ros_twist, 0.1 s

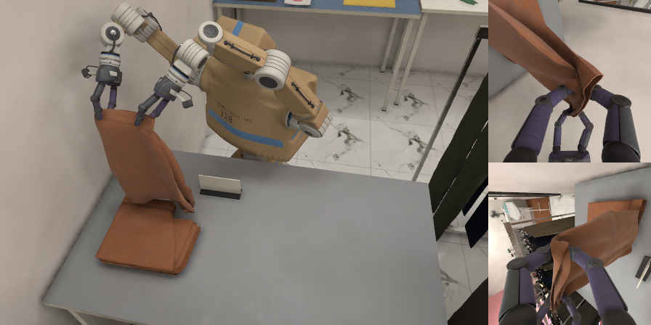R 527 -167 453, 65 32 -69, -66 -21 -72, 1, tips 0 -28 145, 0 -10 140. L 490 -43 463, 75 -26 -61, 66 21 72, 1, tips 0 26 145, 0 9 141. Base. Camera 962 686 1177, -53 -42 -74, -58 81 -4

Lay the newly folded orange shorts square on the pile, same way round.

right_twist: {linear: {x: 0.088, y: 0.043, z: -0.013}, angular: {x: 0.07, y: -0.12, z: 0.03}}
right_gripper: {position: 0.000}
right_thumb: {thumb_x: 0.000, thumb_y: 0.000, thumb_z: 0.000}
right_index: {index_x: 0.000, index_y: 0.000, index_z: 0.000}
left_twist: {linear: {x: 0.082, y: 0.038, z: -0.017}, angular: {x: 0.05, y: -0.11, z: -0.02}}
left_gripper: {position: 0.000}
left_thumb: {thumb_x: 0.000, thumb_y: 0.000, thumb_z: 0.000}
left_index: {index_x: 0.000, index_y: 0.000, index_z: 0.000}
cmd_vel: {linear: {x: 0.000, y: 0.000}, angular: {z: 0.00}}
